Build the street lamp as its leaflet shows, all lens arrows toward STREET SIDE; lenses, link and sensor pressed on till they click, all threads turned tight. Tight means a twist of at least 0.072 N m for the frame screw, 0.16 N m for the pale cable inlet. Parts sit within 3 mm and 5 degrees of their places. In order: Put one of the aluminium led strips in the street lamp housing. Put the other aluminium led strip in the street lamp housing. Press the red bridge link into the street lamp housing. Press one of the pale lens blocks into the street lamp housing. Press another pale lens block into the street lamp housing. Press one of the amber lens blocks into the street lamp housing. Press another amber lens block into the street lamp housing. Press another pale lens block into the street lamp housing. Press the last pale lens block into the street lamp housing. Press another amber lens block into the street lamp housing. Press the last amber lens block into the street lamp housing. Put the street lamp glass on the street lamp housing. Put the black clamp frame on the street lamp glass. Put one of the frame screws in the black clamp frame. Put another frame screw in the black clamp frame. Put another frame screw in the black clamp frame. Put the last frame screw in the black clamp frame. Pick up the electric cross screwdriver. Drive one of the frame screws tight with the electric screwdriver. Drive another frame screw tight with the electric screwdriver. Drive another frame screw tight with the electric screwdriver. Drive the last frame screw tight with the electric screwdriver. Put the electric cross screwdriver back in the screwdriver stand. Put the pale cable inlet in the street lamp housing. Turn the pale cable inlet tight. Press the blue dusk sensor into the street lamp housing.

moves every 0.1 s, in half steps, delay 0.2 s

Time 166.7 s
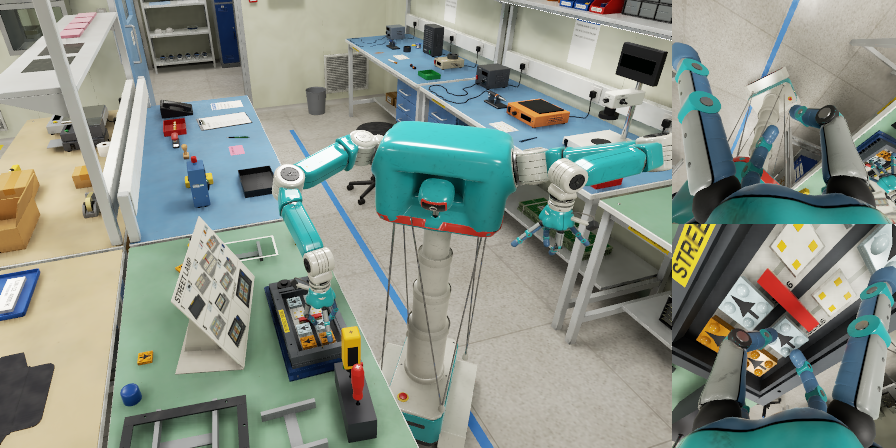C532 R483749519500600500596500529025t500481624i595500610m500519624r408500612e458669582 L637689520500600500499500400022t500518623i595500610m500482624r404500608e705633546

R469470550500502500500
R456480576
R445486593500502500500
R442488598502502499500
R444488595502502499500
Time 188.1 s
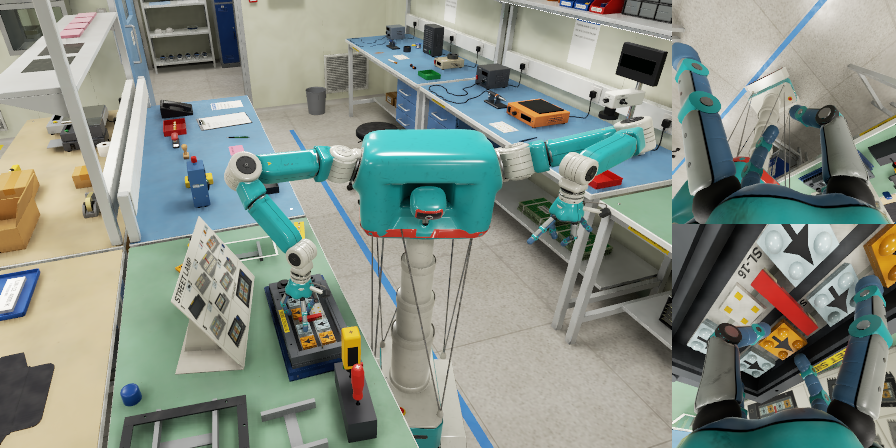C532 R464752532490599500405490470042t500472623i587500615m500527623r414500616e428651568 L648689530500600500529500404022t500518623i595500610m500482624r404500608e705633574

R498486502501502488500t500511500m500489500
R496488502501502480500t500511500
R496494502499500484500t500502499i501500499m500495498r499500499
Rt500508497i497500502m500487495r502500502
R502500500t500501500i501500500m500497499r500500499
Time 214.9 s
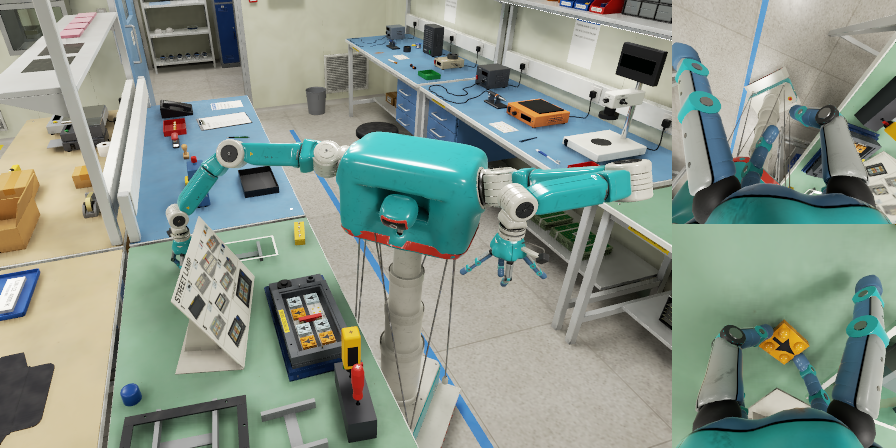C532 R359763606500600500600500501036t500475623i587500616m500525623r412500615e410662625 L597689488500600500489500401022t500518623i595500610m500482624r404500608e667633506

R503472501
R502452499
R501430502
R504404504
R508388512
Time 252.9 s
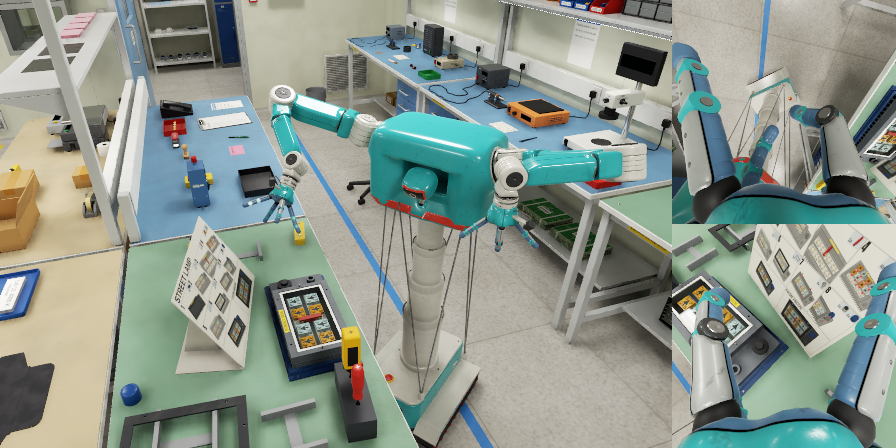C532 R440705588463564433459554574126t500426622i598500607m500598607r404500609e447639685 L604689525500600500471500404022t500518623i595500610m500482624r404500608e676633530

R498498504i489500507m500489507
R500498500i488500508m500488508r495500494
Ri487500508m500488508r486500486
Ri488500507m500489507
Rt500496499i490500505m500489505 B502500502
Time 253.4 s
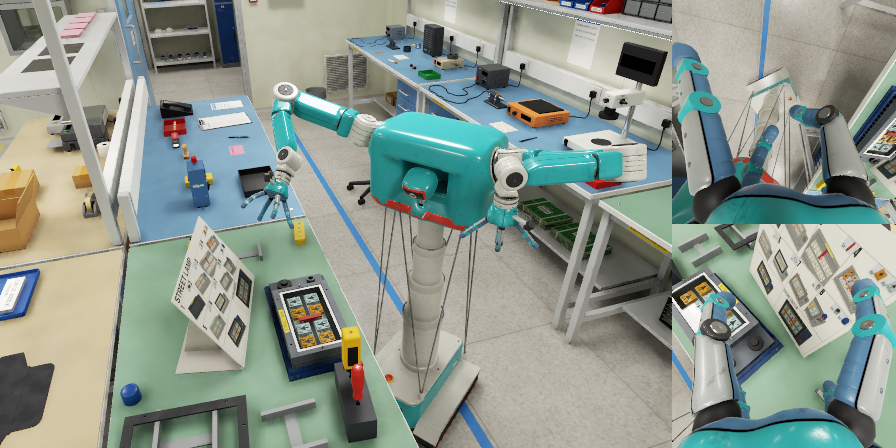C532 R438703590466564431456554572126t500431623i582500618m500582617r409500613e449638692 L604689525500600500471500404022t500518623i595500610m500482624r404500608e676633530

Ri494500502m500494502r498500498 B509500507
Rt500493498i499500501m500499501r497500497 B519500517
Rt500499500i498500500m500498500r506500505 B529501529
R497502492502500499500t500504501r508500506 B538501539
R499500496r510500507 L501500497 B547502546
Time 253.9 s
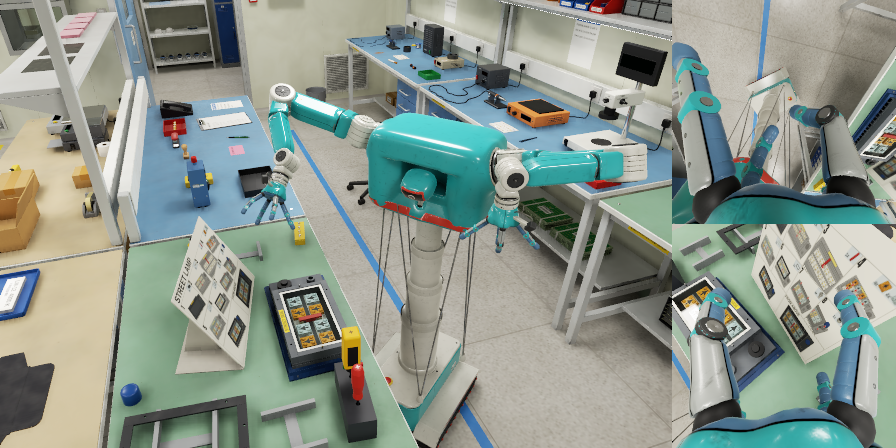C532 R436703583468564430454554571126t500425622i572500623m500573623r400500605e446638687 L604689522500600500473500404022t500518623i595500610m500482624r404500608e675633528

Rr511500507 B555503552
R500498496t500501500r511500507 B562504555
Rt500499500r511500507 B566505557
Rt500498500r512500508 L501498497 B568506559
Rt500499500r511500507 B568507555
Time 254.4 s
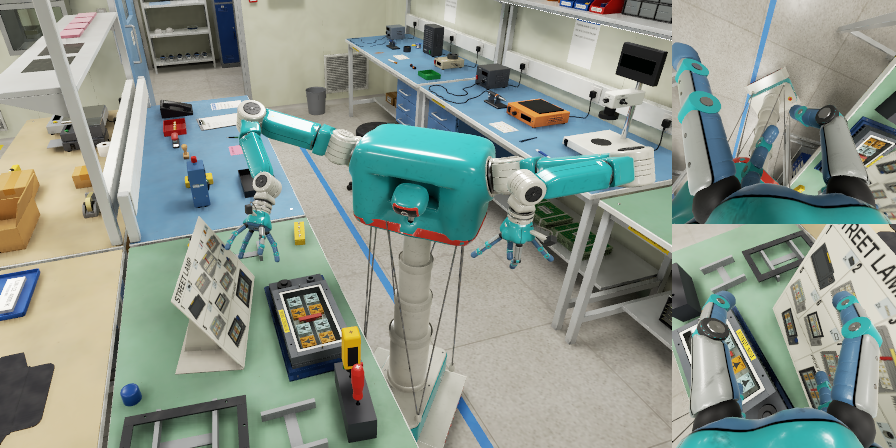C532 R432703534481564426443554562126t500430623i570500623m500569623r415500615e424638642 L608689503500600500491500400022t500518623i595500610m500482624r404500608e677633523

Rt500501500r511500505 B567508545
Rt500504502i493500502m500493502r506500502 B564509538
Rt500501500i500500501m500500501r502500501 B559509532
R501498504i501500500m500501500r502500500 L500498502 B552510524
B544511516
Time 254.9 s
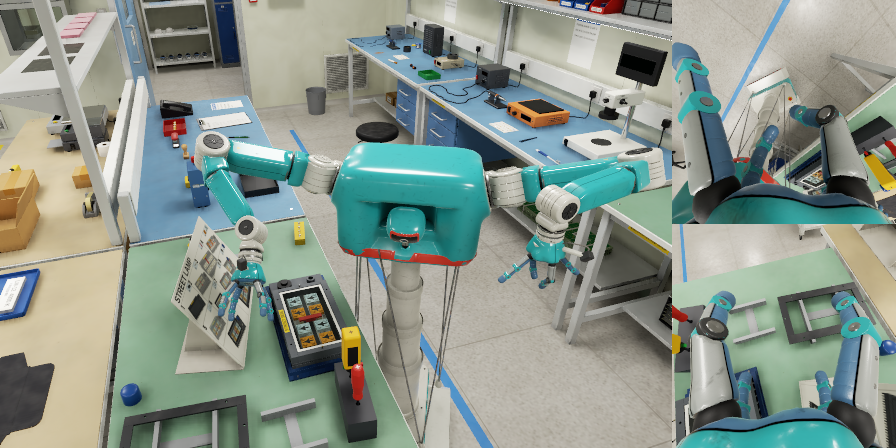C532 R440703470500565424429554546123t500431624i567500624m500567624r429500623e407638573 L619689484500600500516500401022t500518623i595500610m500482624r404500608e681633521

R499496506 L499498504 B535511508
B524512499
L501496506 B513513490
hold
hold
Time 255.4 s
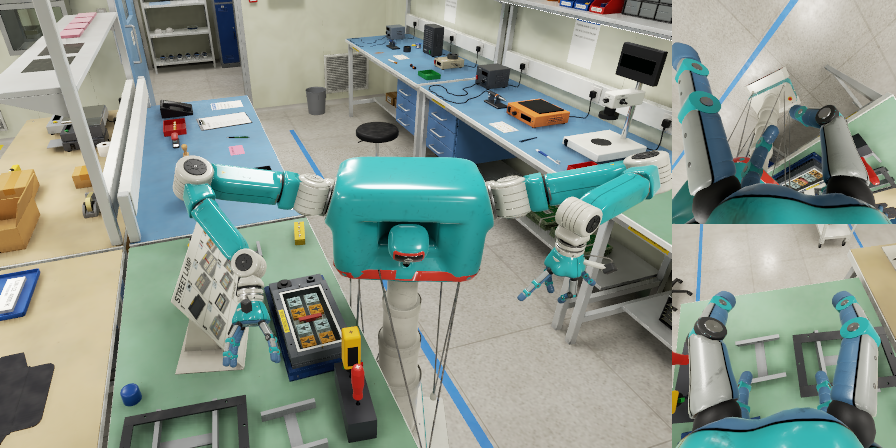C532 R448704439508565424425554538126t500430623i570500623m500569623r430500623e404638533 L624689472500600500527500404022t500518623i595500610m500482624r404500608e683633516

hold
hold
hold
hold
hold
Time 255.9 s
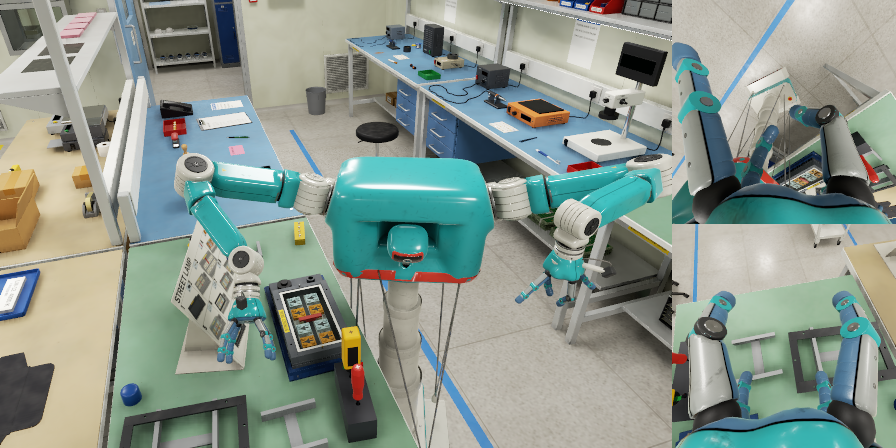C532 R445704442506565424426554540126t500430623i570500623m500570623r430500623e403638535 L622689469500600500524500403022t500518623i595500610m500482624r404500608e682633511

hold
hold
R475518495514498500500 B500500500
R450536487528496501500
R437546479534494500500
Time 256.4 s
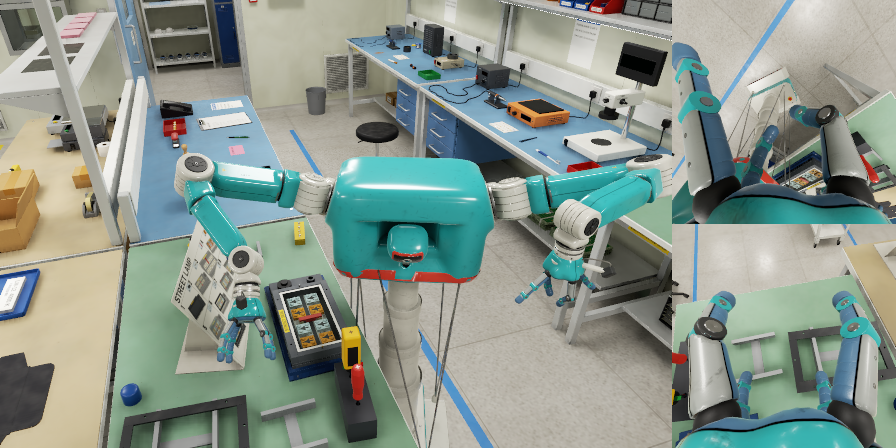C532 R445704442506565425426553540126t500430623i570500623m500570623r430500623e403638536 L622689469500600500523500403022t500518623i595500610m500482624r404500608e682633510

R434548481536494502500
R428550484541494503500e512512448
R421560477547492505500e511536436
R417570475549492507500e517550422
R421566475547492509500e528552412 L500498500
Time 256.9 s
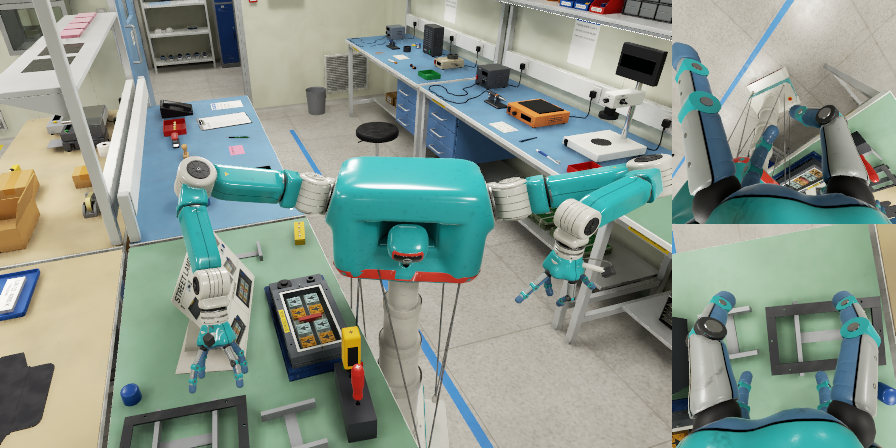C532 R427718437507587451423536552126t500430623i570500623m500570623r430500623e406637527 L622689470500600500523500403022t500518623i595500610m500482624r404500608e682633510

R425558478543492509500e538558407
R435552481537492510500
R444548484533494510500
R454546487527496509500
R471548493
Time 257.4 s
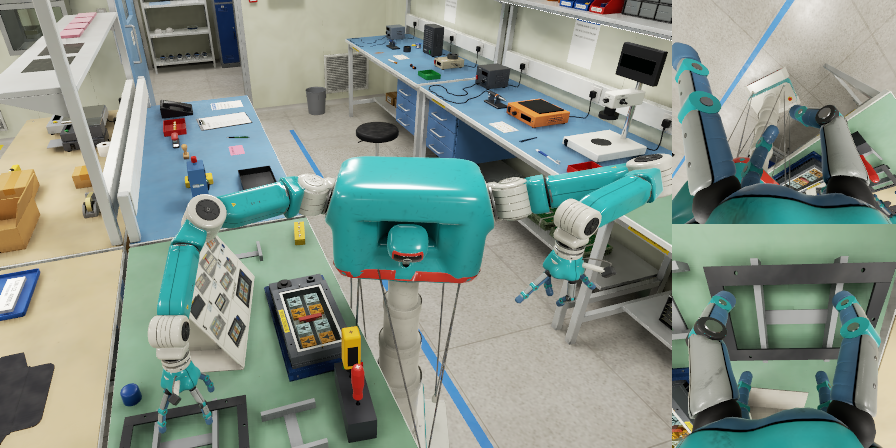C532 R407736432503600491417508555126t500430623i570500623m500570623r430500623e414652505 L622689470500600500523500403022t500518623i595500610m500482624r404500608e682633511

R486542498
R494520501
R498502500500500502500
hold
hold
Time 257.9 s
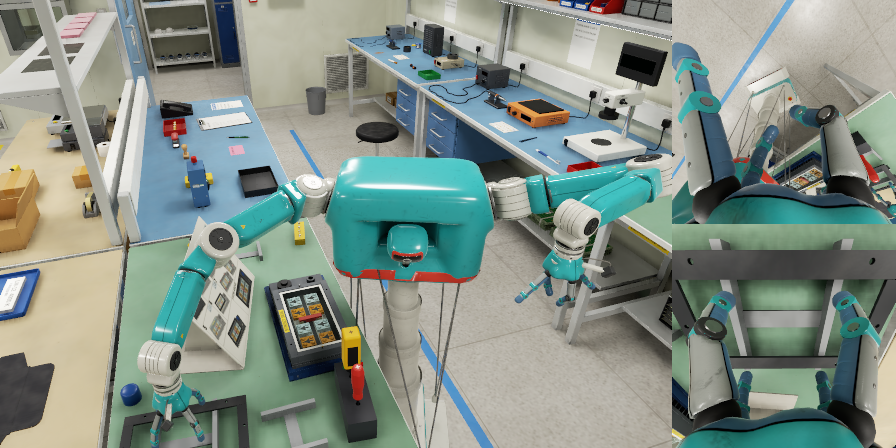C532 R402746431501600500416501554126t500430623i570500623m500570623r430500623e422665495 L622689470500600500523500403022t500518623i595500610m500482624r404500608e682633510

R500472502
R500444502
R500426502
R500422502
R500432502
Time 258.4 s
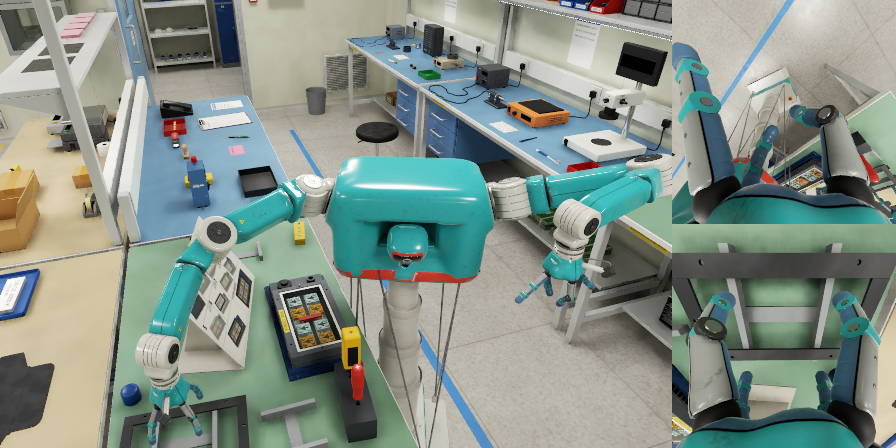C532 R402739430500600500416500554126t500430623i570500623m500570623r430500623e421662496 L622689470500600500523500403022t500518623i595500610m500482624r404500608e682633510

R500448502
R500472502
R498488502 L500498500
hold
hold
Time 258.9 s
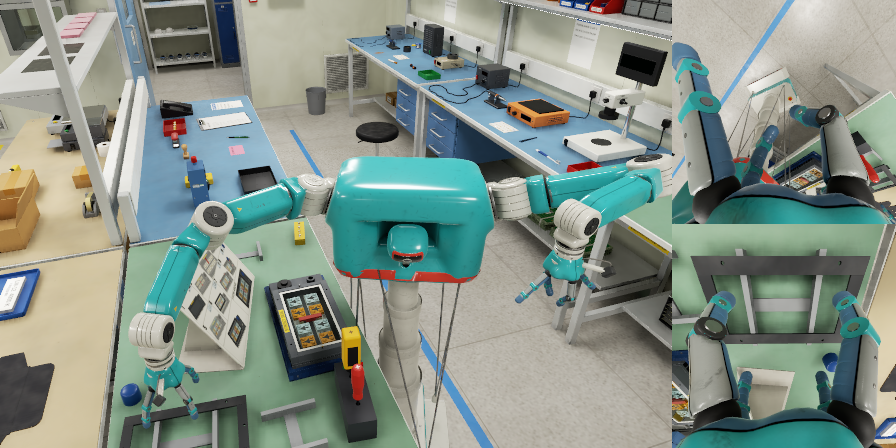C532 R402726431500600500416500554126t500430623i570500623m500570623r430500623e420653498 L622689470500600500523500403022t500518623i595500610m500482624r404500608e682633511

R502522502
R504548504
R506568503
R506572501
R504564502500500498500
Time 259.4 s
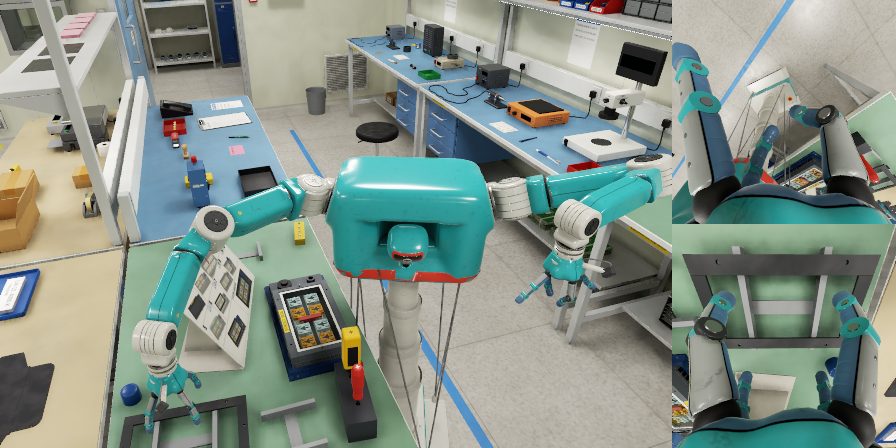C532 R402733431500600500416500554126t500430623i570500623m500570623r430500623e420656497 L622689469500600500523500403022t500518623i595500610m500482624r404500608e682633510

R502548502
R500524502498500500500
hold
R500496502
hold
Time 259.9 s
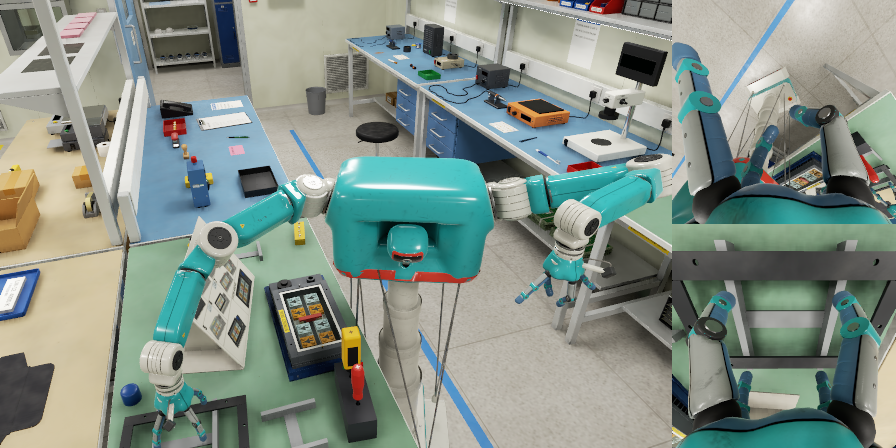C532 R403746431500600500416500554126t500430623i570500623m500570623r430500623e421665495 L622689469500600500523500403022t500518623i595500610m500482624r404500608e682633510

R500500502
R500518502
R500536502
R500546502
R498546500
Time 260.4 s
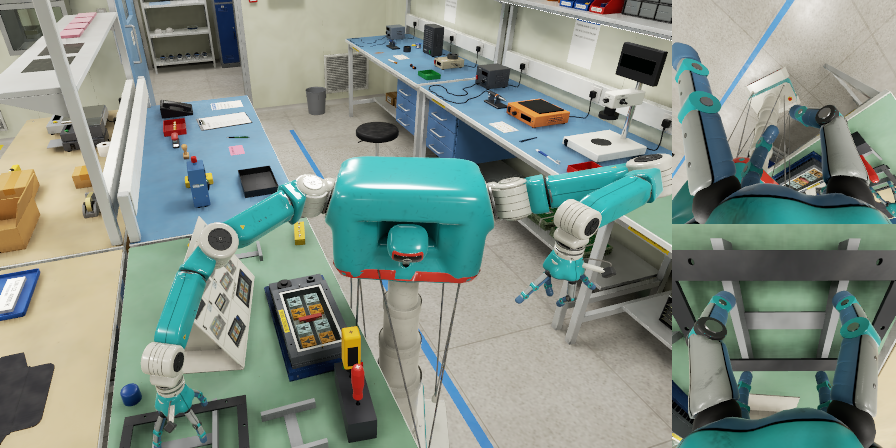C532 R403749431500600500416500554126t500430623i570500623m500570623r430500623e422666495 L622689469500600500523500403022t500518623i595500610m500482624r404500608e682633510

R498538502
R500526502t500496499i504500499m500504499r496500499
R500512502t500487494i512500494m500513494r487500494
Rt500486493i514500493m500515493r485500493
R500498500t500489494
